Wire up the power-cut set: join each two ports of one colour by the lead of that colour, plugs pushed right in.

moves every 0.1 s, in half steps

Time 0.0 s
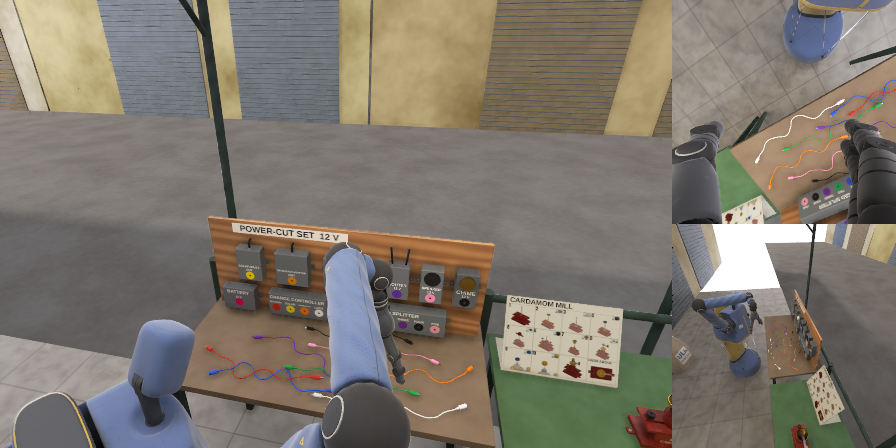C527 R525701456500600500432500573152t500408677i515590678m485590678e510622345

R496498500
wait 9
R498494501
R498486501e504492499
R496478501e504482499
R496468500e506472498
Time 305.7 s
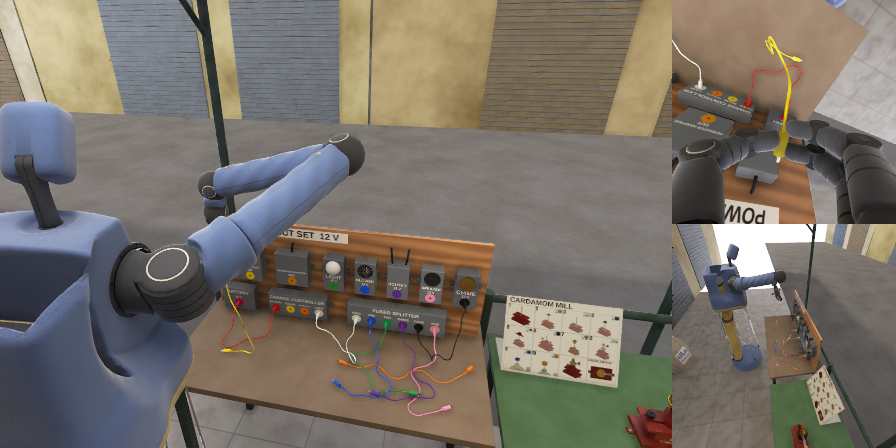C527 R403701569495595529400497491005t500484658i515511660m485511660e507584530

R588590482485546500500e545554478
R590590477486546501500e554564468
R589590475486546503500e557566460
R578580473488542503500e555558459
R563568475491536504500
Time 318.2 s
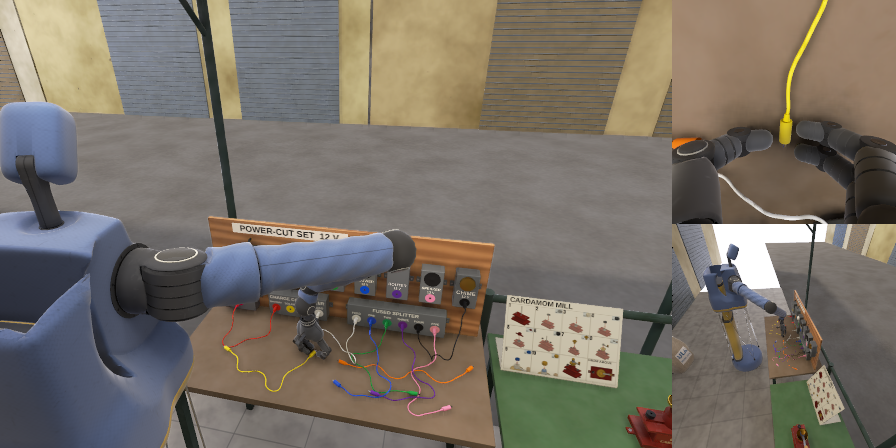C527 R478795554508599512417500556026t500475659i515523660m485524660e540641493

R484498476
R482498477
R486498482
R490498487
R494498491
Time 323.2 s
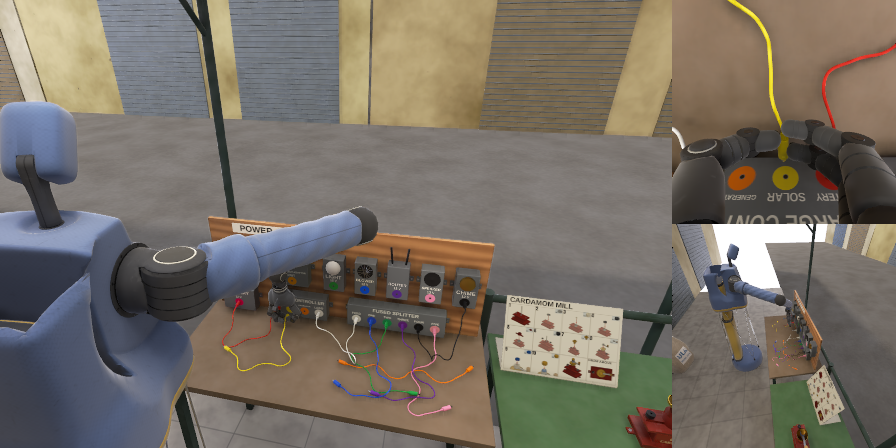C527 R446783591503599514404499529003t500485659i515506661m485514661e517638526

hold
hold
hold
Rt500506497i500495497m500493497
Rt500507497
Ri500494497
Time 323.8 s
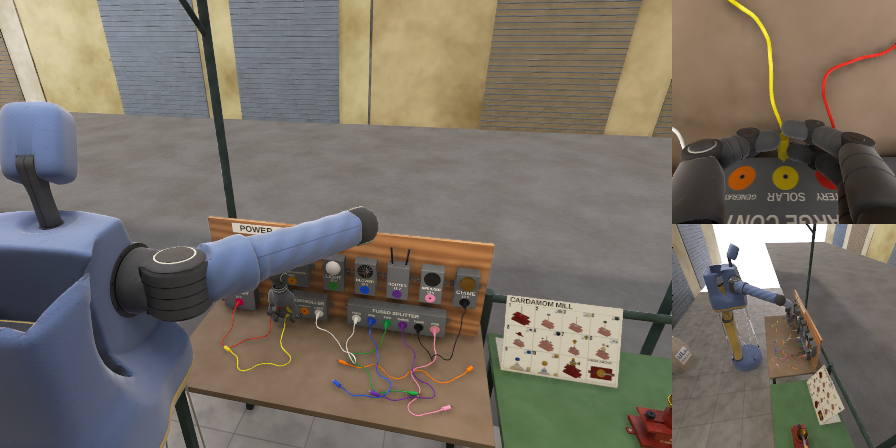C527 R446783591503599514404499529003t500485659i515506661m485514661e517638526

Rm500493496
hold
Rt500507496
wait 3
R498496501
R498496505
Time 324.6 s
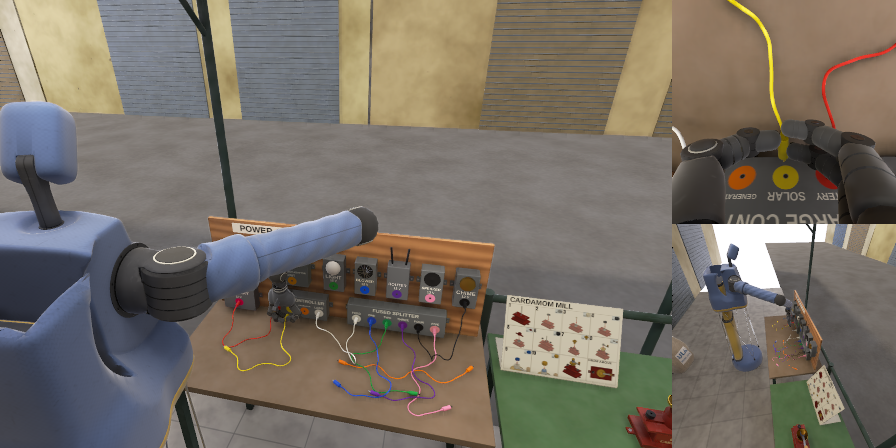C527 R446783591503599514404499529003t500485659i515506661m485514661e517638526

R499498507
R499498507
R497496508
R497496510499502498500e491496510
R499498509
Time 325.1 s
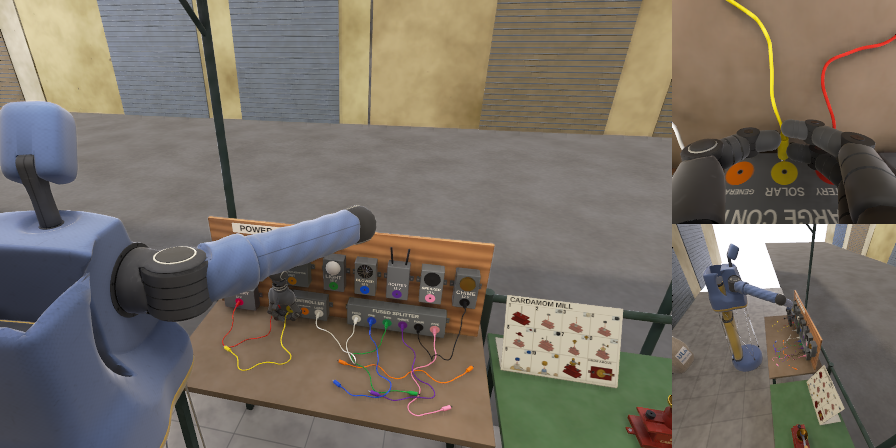C527 R446783594503599514405499530003t500485659i515506661m485514661e516638527

R500496511
R499496509
R499496509
R499498509
R499498509500502500500
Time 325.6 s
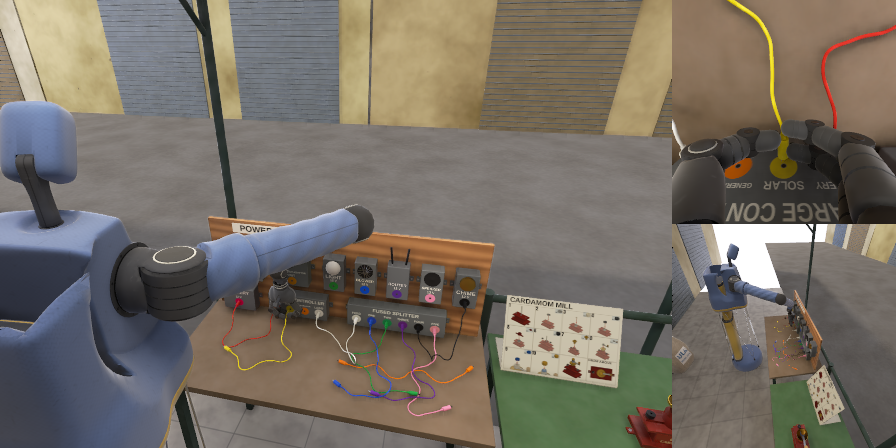C527 R447783597504599513405499530003t500485659i515506661m485514661e514638529

R499496509
R499496509
R499496509
R501496508
R501496508
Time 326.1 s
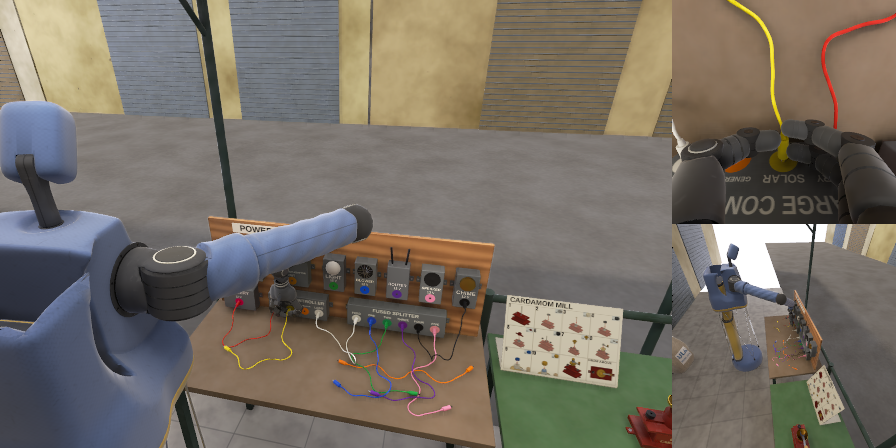C527 R447783599504599513405499531003t500485659i515506661m485514661e514638529

R500498511
R497496499t500509495i500493495m500491495
Ri500492495
Rt500510494
hold
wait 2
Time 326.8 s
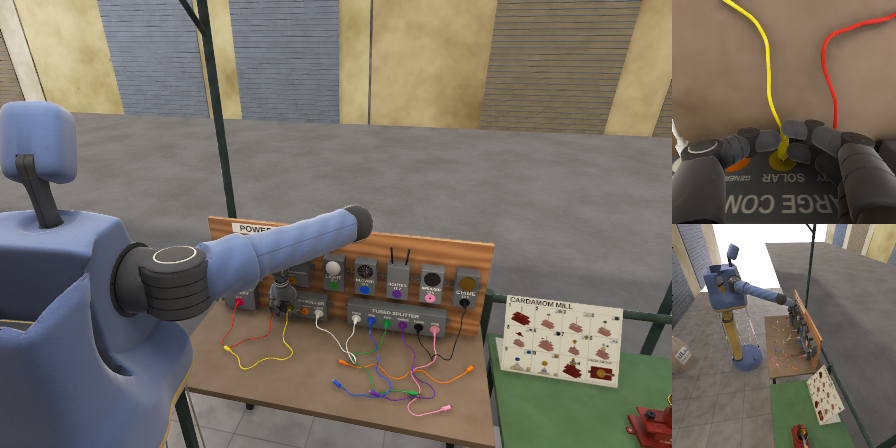C527 R447783599504599513405499531003t500485659i515506660m485514661e514638529

Rt500509495i500493496
R499500498t500508495m500492496
hold
R498500501
R500500504t500509495m500491496
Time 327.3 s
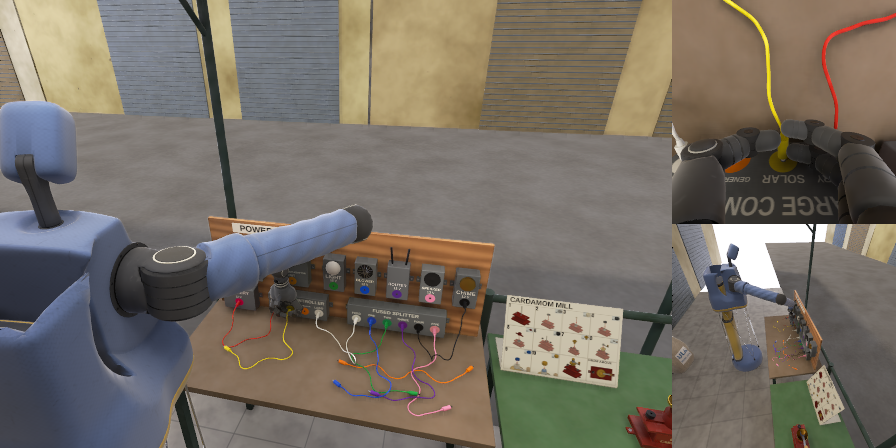C527 R447783599504599513405499531003t500485659i515506661m485514661e513638529

R501498508t500511494i500491495m500490495
R500498511t500512493i500490494m500489494
R501498513t500513492i500489493m500487493
R503498514t500515491i500488492m500486492
R503496512t500516490i500487492m500485492
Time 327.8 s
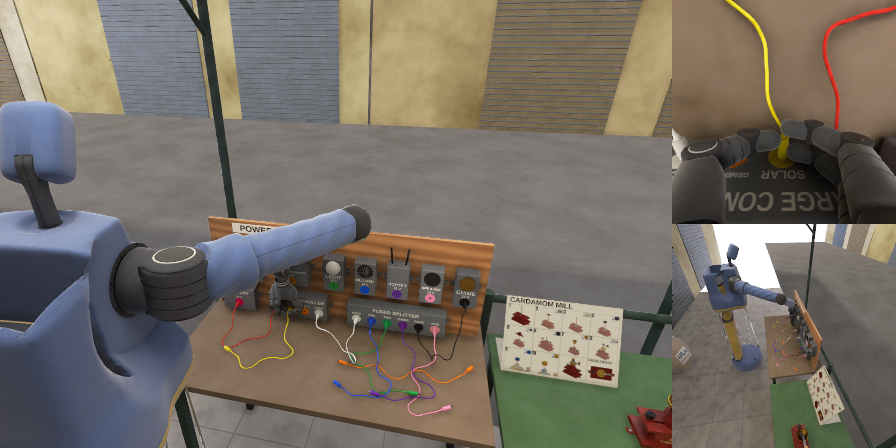C527 R448784601504599513405499531002t500485659i515505661m485514661e513639530

R503496514500500500500
R503498518
R504498522
R497498499
hold
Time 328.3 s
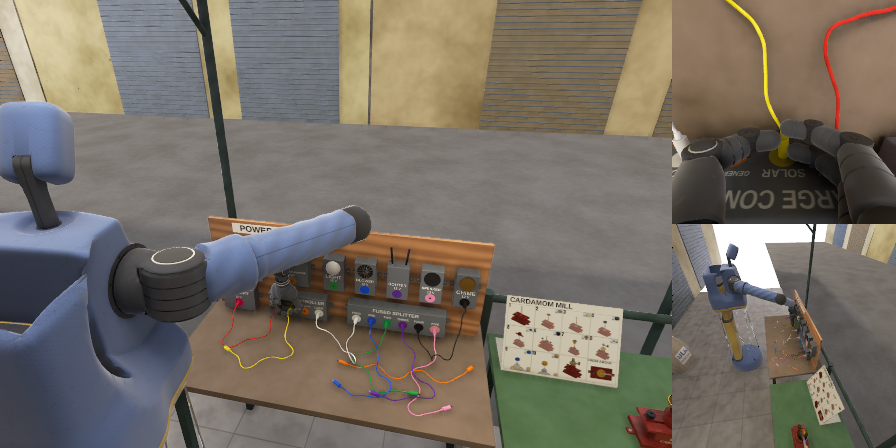C527 R448783601503599514405499530002t500485659i515505661m485514661e513639530

hold
hold
hold
hold
R501496502
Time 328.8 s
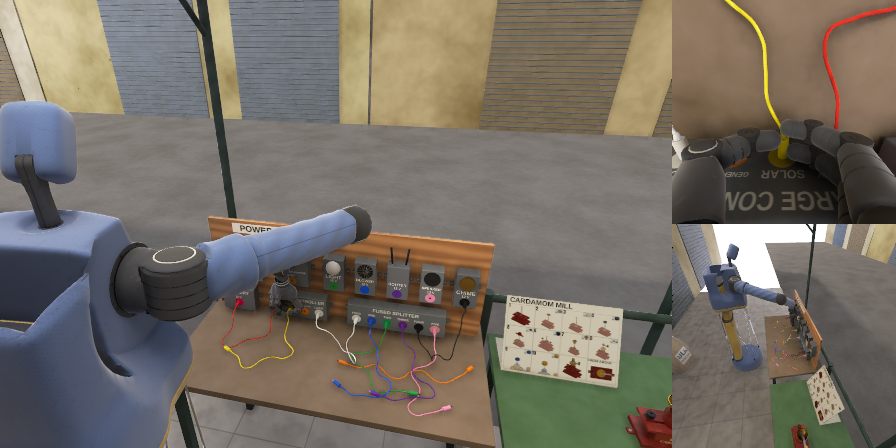C527 R448783601504599513405499530002t500485659i515505661m485514661e513639530

R503496501
Rt500511493i500494494m500490494
Rt500500498i500506498m500499497
Rt500493501i500514500m500505499
R501496502t500492501i500514500m500506499
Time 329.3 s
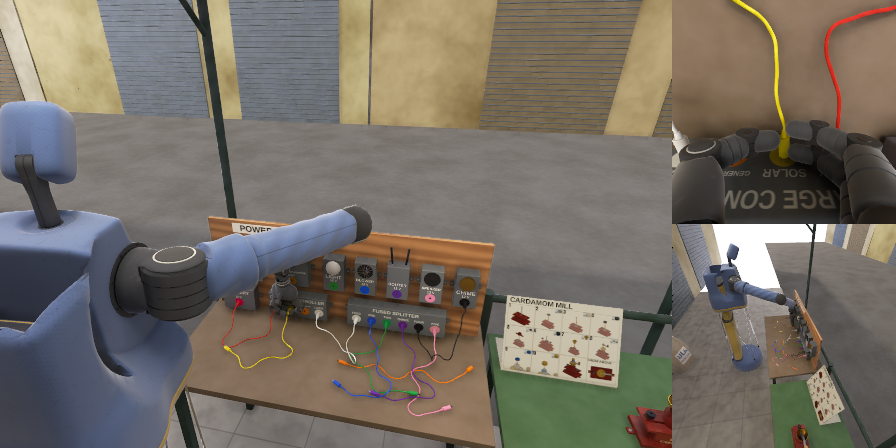C527 R448783602503599513405499530011t500482659i515514660m485517660e513639530

Rt500493500i500511500m500506499
Rt500497499i500505500m500505500
Ri500501500
hold
Rt500501500
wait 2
R497494497m500500501
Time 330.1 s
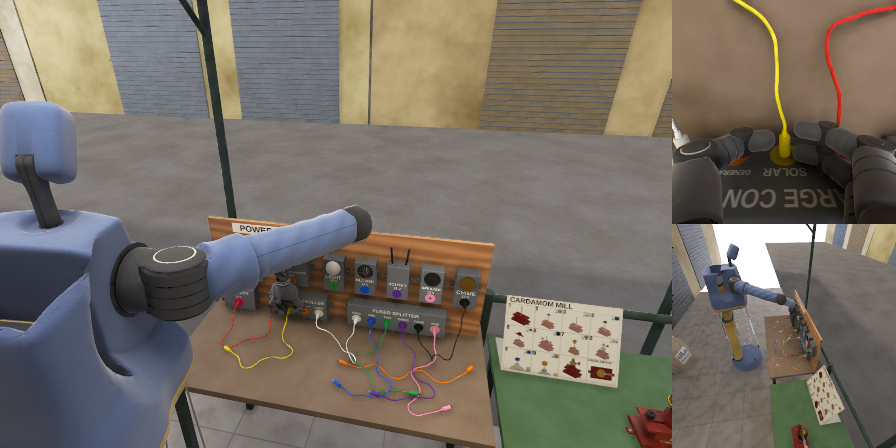C527 R448783602503599513405499531021t500478658i515521660m485522660e513639530

R494478490
R487460479500498500500
R474458457500490500500m500499500
R463466435500482500500e514480488
R448478413499474498500e512486491
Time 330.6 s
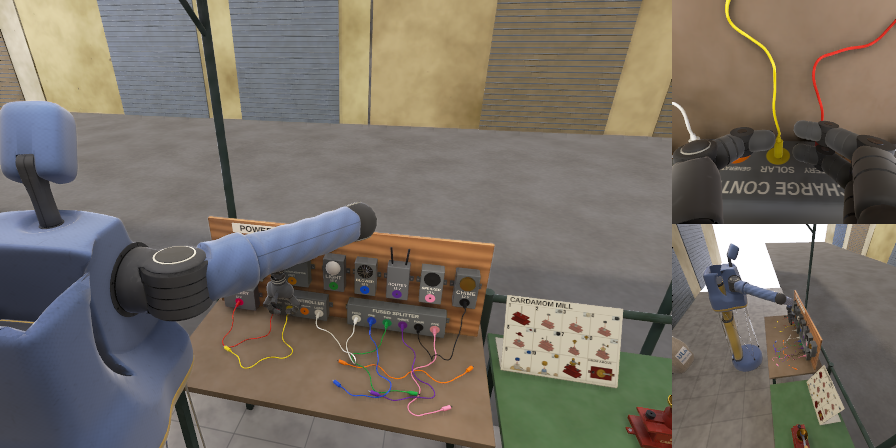C527 R444776593502599514403499524020t500478658i515521660m485522660e517634527

R433486402499466498500t500499500i500501500e507494495
R422494402498458501500e498504501
R416496413498450501500t500498500i500502500m500501500e487504511
R415502426498446501500i500501500
R417502443498444501500t500498500i500502500m500502500
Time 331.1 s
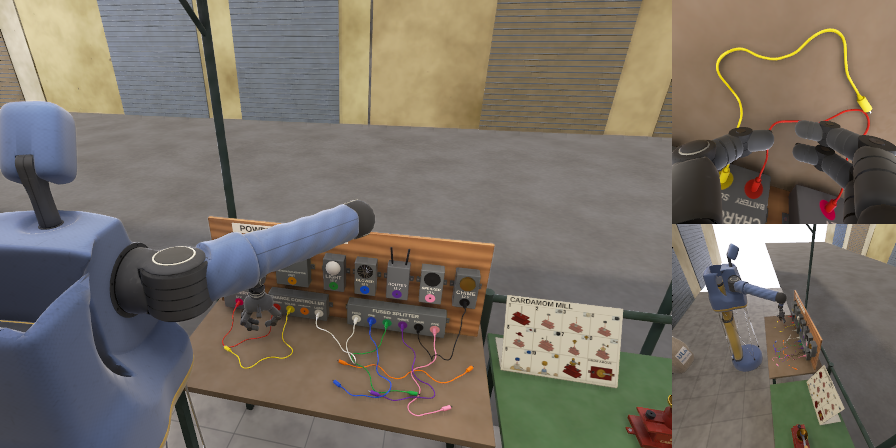C527 R423774570497599514401500483023t500477658i515522660m485522660e514634529

R421504458498442501500
R421504469500442500500t500498500i500502500m500502500e459508533
R421506474500444500500e455506537
R423508475500444500500t500498501i500502500m500502500e452508536
R428526475498446501500e451518534
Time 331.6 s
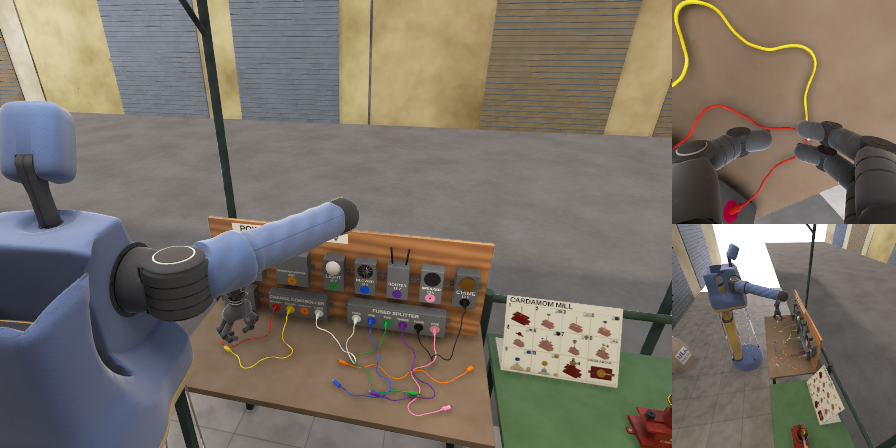C527 R402777561491599511424500435027t500474658i515524660m485524661e502636540

R435544478498452501500t500499500
R460554486500470500500
R483550494
R497530497501498502500
hold
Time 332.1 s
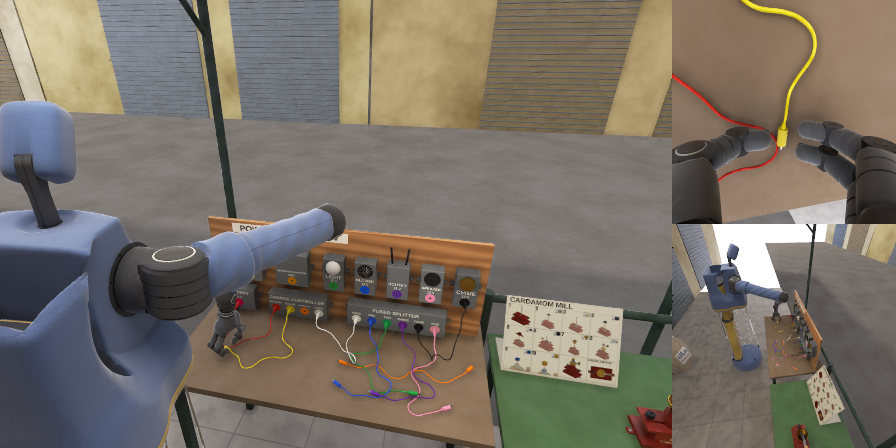C527 R393789558489599508442500419029t500473659i515525660m485525661e494645544

hold
hold
hold
R506504493500504500500t500501500i500498500m500498500
R513510489501506497500i500499500m500499500
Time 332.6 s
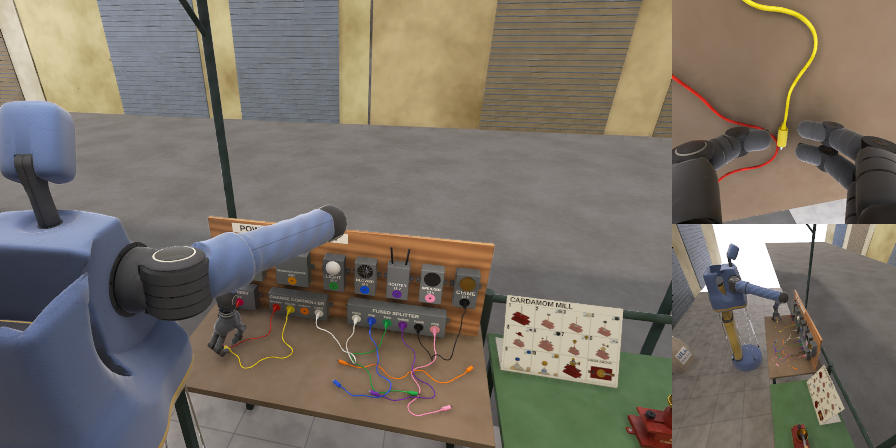C527 R394789558488599508441500419029t500474659i515525660m485525661e495645543

R513514489501506497500t500503499i500498499m500498499
R506514493t500500499i500499500
R501508497500502500500t500501499i500498499m500498499
Rt500503499i500497499m500497499
R497498499t500504499i500497499m500496499
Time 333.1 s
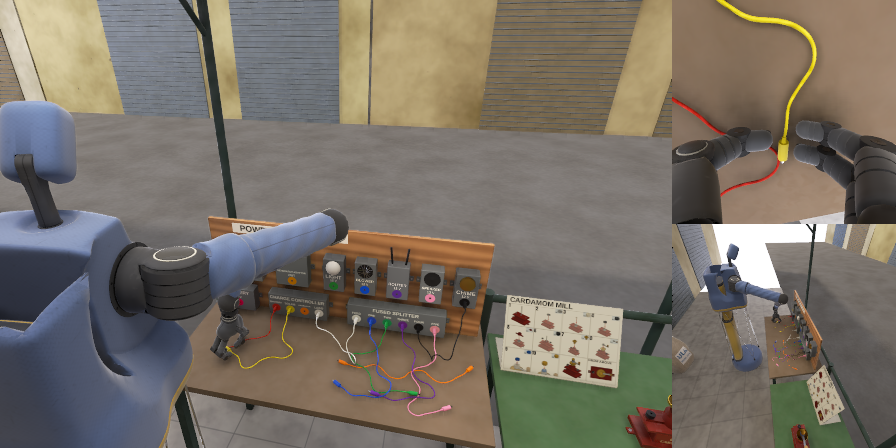C527 R396792557490599508438500421024t500476657i515522659m485522660e496647542

Rt500500501i500501500m500501500
Ri500502501m500502501
hold
hold
R497500499
R497504499
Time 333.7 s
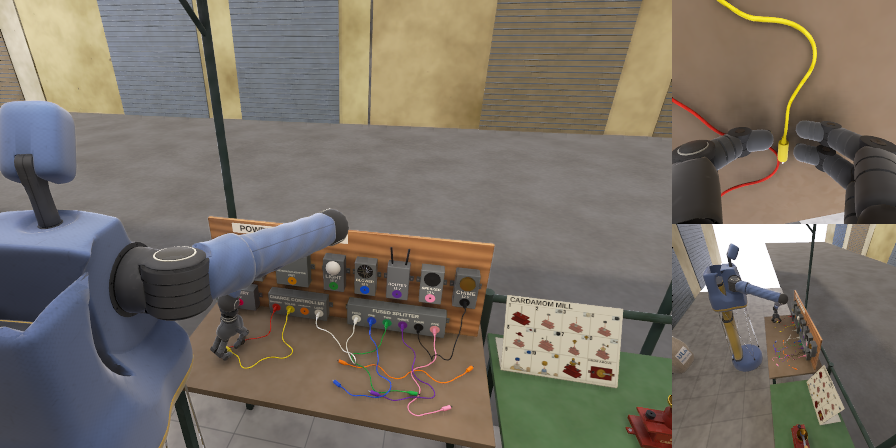C527 R396793557490599509438500421024t500476658i515523660m485523660e496648542

R499508498
R499508498
R497508497
R497508497e498504501
R499510498e500504500
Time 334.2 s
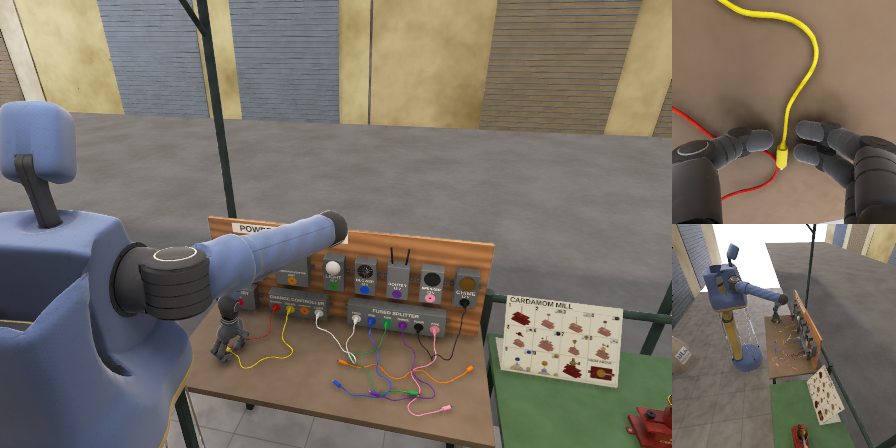C527 R395795556489599508438500421024t500476658i515523659m485523660e495649542

R497496499e505502496
R499494498
hold
R499500498
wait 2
R496498501
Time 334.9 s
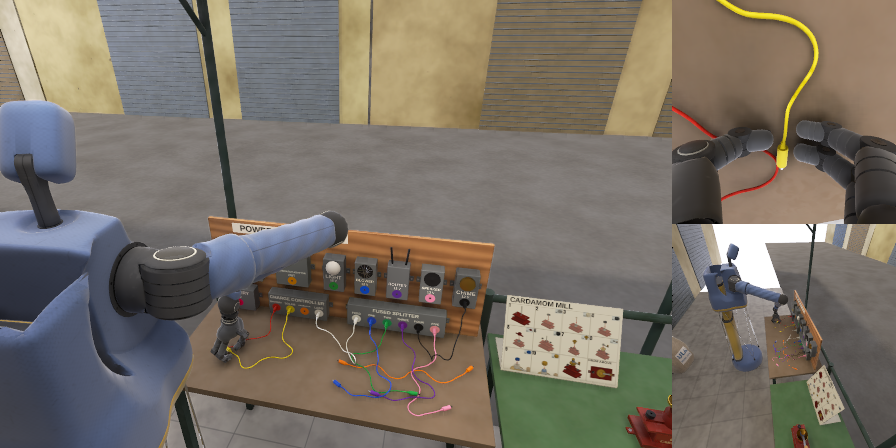C527 R396795556490599508438500421025t500476658i515523660m485523660e495649542

R493498505
R488498507
R486498508i500499501
R488498507
R491498504501500502500i500500501
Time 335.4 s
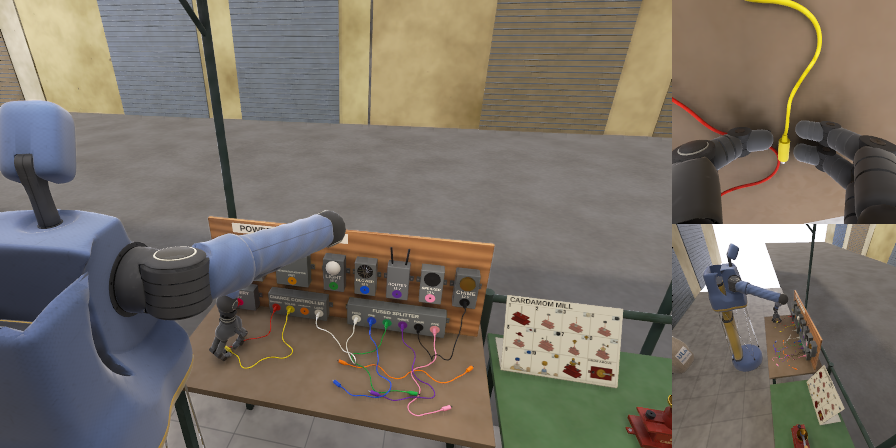C527 R394795558490599508438500421024t500476658i515522660m485523660e493650543

hold
R497500499
hold
Ri500502501
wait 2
R497498499t500505500i500496501m500495500
hold
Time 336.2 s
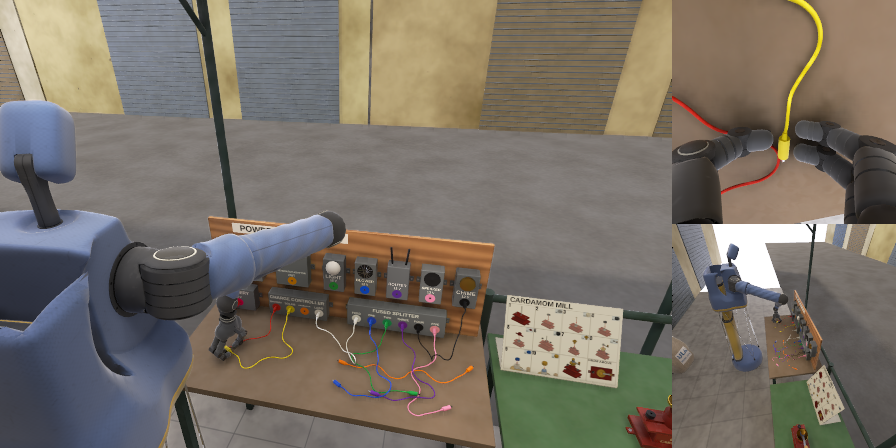C527 R393795559489599508438500421023t500477658i515522660m485522660e493650543

Ri500495500m500495500
Rt500503500i500495500m500495500
Rt500503500i500495500m500495500
Rt500503500i500495500m500495500
Rt500504500i500495500m500495500
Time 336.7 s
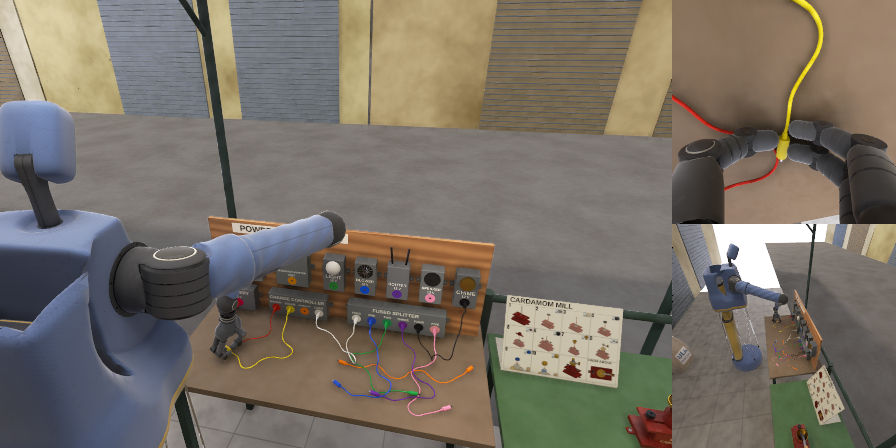C527 R393795559489599509438500421010t500482659i515515660m485515660e493650543

Rt500504500i500495500m500495500
Rt500499500i500495500m500501500
Ri500495500
Ri500494499m500501499
Ri500494499
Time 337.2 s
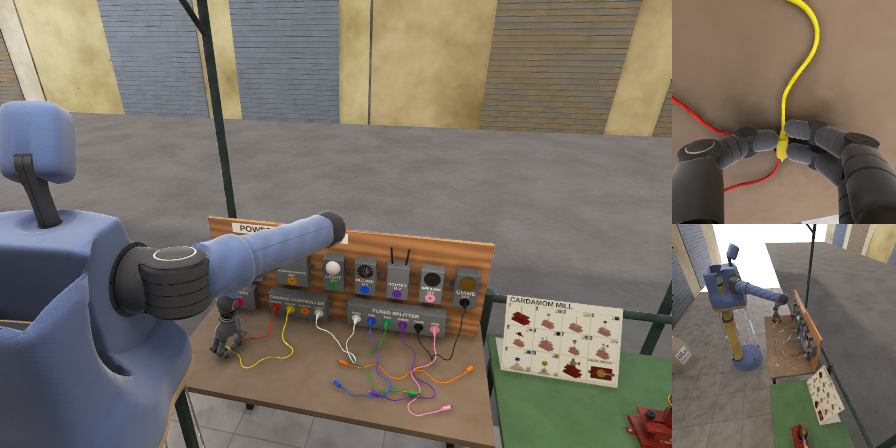C527 R393795559489599509438500421007t500482659i515509660m485514660e493650543

Ri500495500
Rt500503499i500499499m500498499
Rt500506498i500498499m500497499
Ri500498498m500496498
Rt500506497i500497498
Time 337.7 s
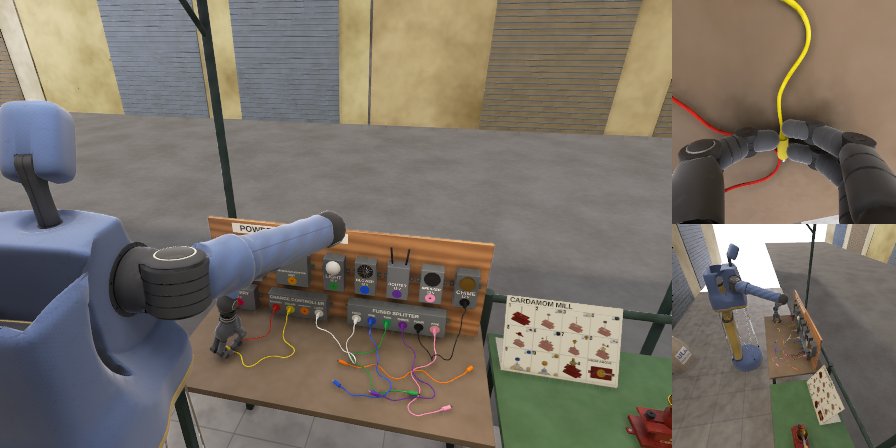C527 R393795559489599509438500421005t500483659i515507660m485514660e493650543

Ri500496498m500495498
Rt500506497m500494497
Ri500495497
Rt500506497
hold
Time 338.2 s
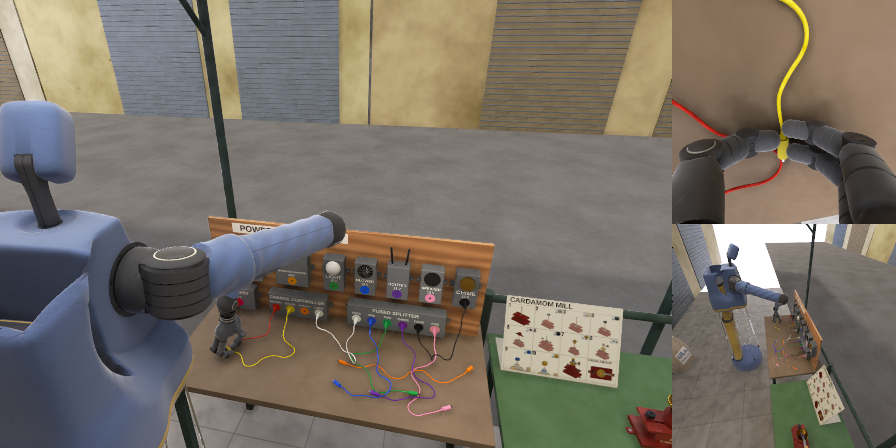C527 R393795559489599509438500421004t500484658i515507660m485514660e493650543

hold
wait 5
R497500499
hold
Rt500506497m500493497
Rt500507497i500494497
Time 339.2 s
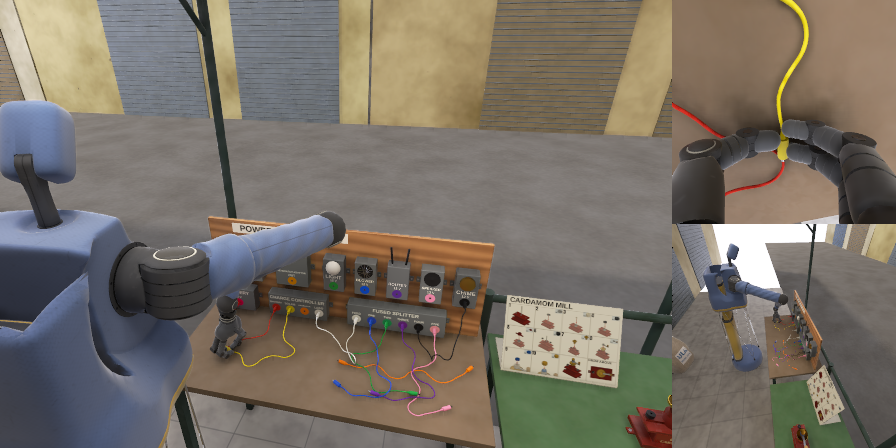C527 R393795559489599509438500421004t500484658i515507660m485514660e493650543

Rt500508496m500492496
Ri500493496
R499500498
hold
R499484498
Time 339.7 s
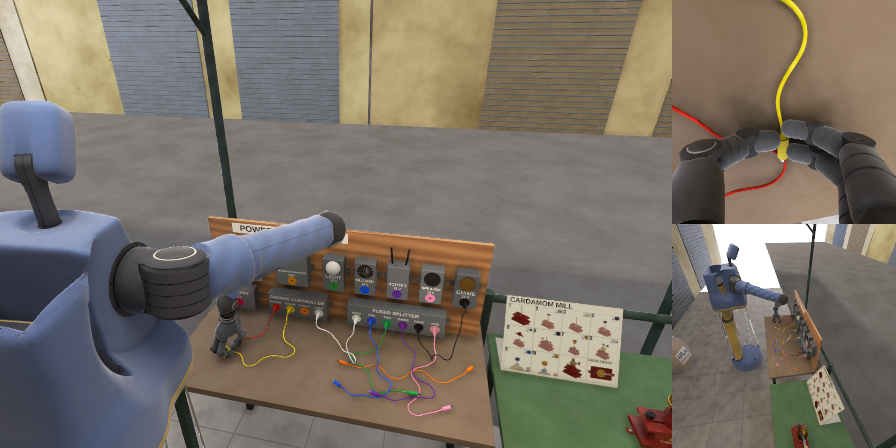C527 R393795559489599509438500421003t500484658i515506660m485514660e494650543

R500458500
R499428509502510499500t500507497i500494497m500493497e513456501
R504406520499524498500t500506497i500495497m500494497e512440504
R507406534499538498500t500507497m500493497e514440503
R510420546500548500500t500508496i500494496m500492496e509452501
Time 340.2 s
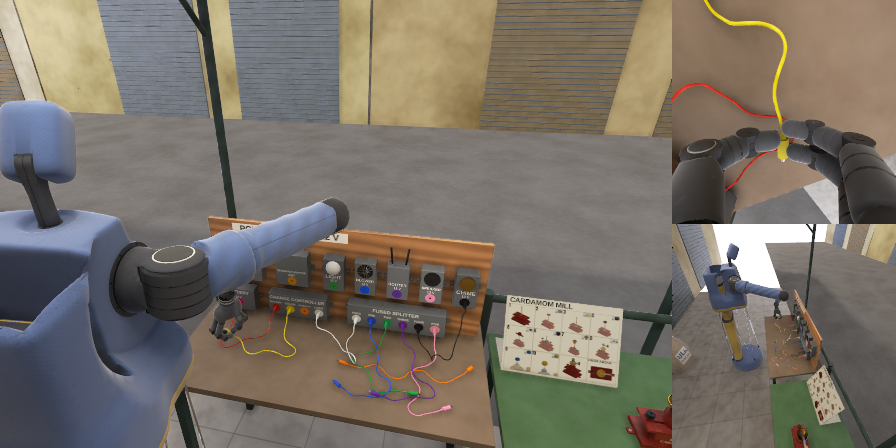C527 R395775564491599511423500436003t500485658i515506660m485514661e496638543

R511434549500552500500t500509496i500493496m500491496e504466500
R512438551500554500500e501468502
R512438551500554500500e495466504
R511440549500552500500t500509495
R509438550500552500500
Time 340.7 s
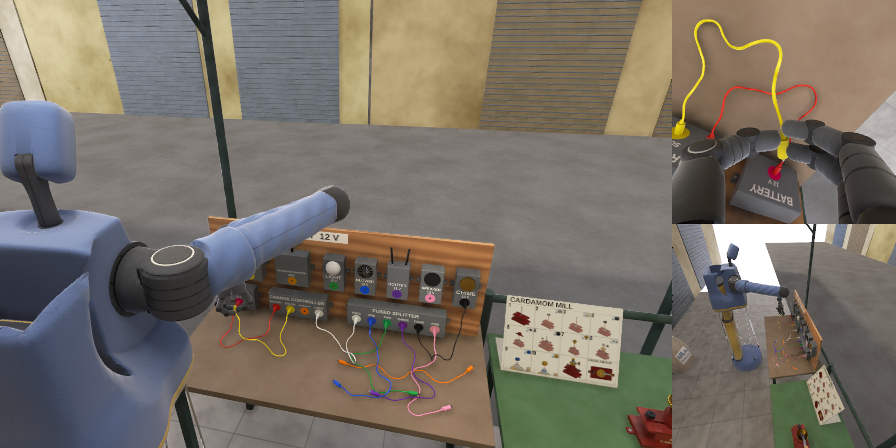C527 R399759578496599514402499480003t500485659i515506660m485514661e497628544

R511440549499554498500
R511444554499550498500
R511454556500540500500
R512466551500530500500e492478507
R510474548502524499500t500508496m500492496
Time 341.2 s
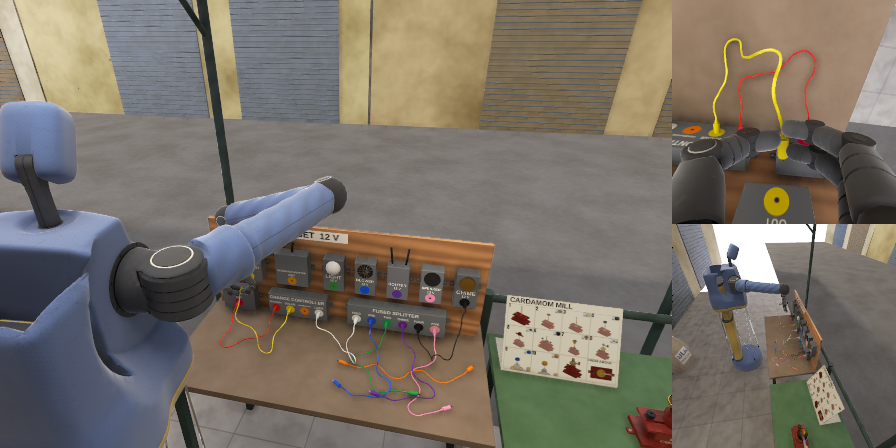C527 R402747593501599514402499519003t500485659i515506660m485514661e494622546

R507480545501518497500t500507496i500494497m500493496
R507486540501514497500
R505490528502508499500t500505497i500495498m500494497
R500494511t500505498i500496498
hold
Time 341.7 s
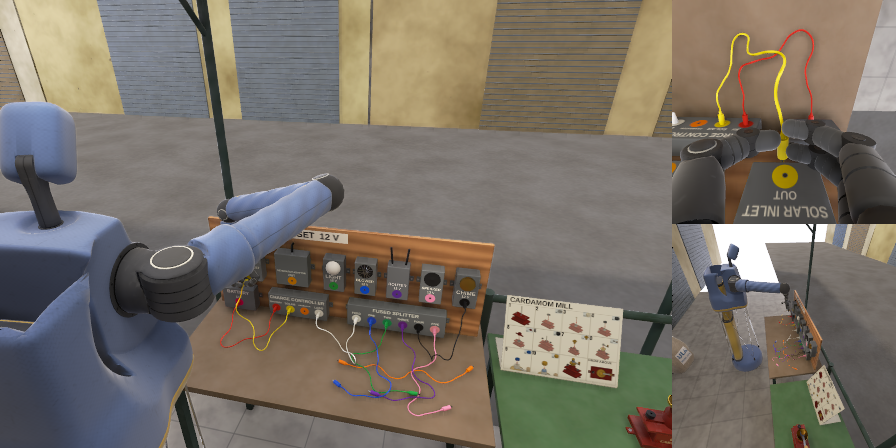C527 R404744601503599514404499527003t500484659i515507661m485514661e492620547

hold
hold
hold
Rt500506497i500495497
Rt500507496i500494496m500493497
hold
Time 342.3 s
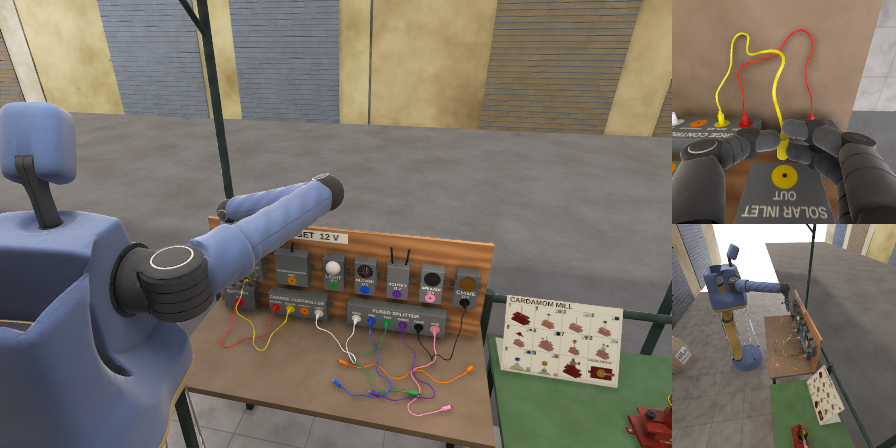C527 R404745601503599514404499527003t500484659i515507661m485513661e492620547

hold
hold
hold
hold
hold
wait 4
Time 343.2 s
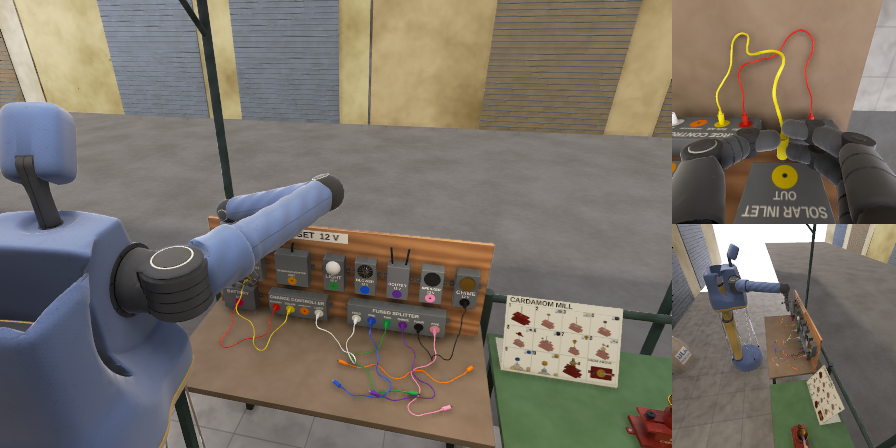C527 R404745601503599514404499527003t500484659i515506661m485513661e492620547

hold
R498496501
R497498503498500501500
R499498507
R499498509
R499498507499498498500
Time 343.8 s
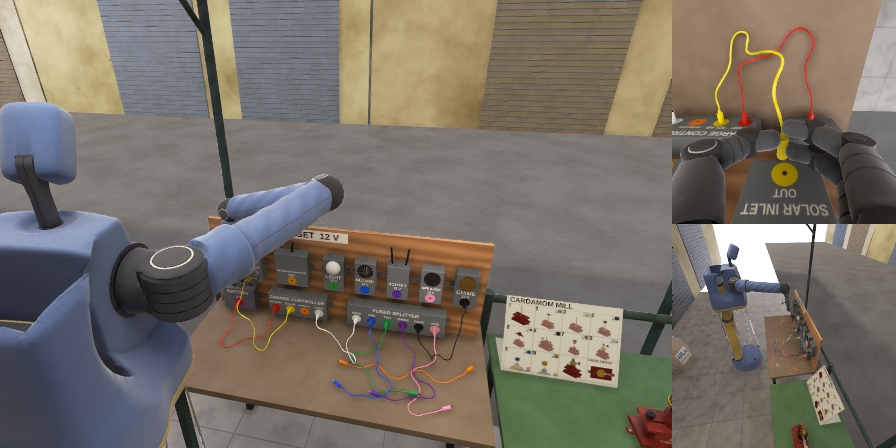C527 R405745602503599513404499527003t500484659i515506661m485513661e492620548

R497498508
R497498510
R499498509500500500500
R499500509498498501500
R499498509
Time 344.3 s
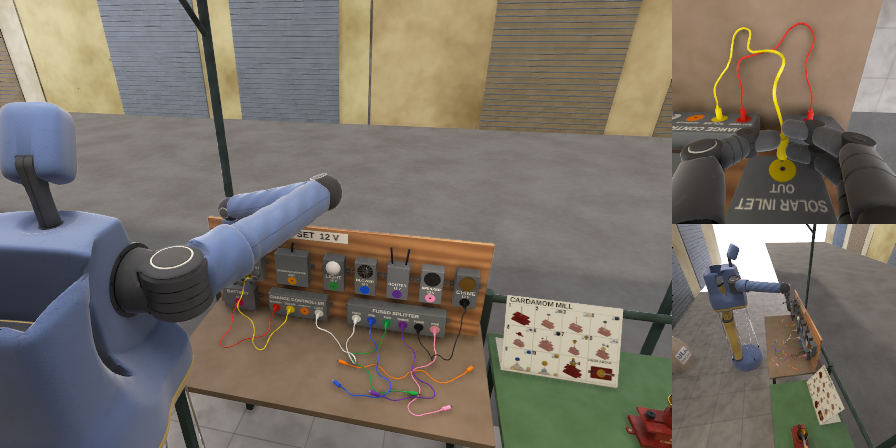C527 R405745605503599512403500526003t500484659i515506661m485513661e491620549

R499498509
R499498509
R499498507
R499496507
R499496509e495498504
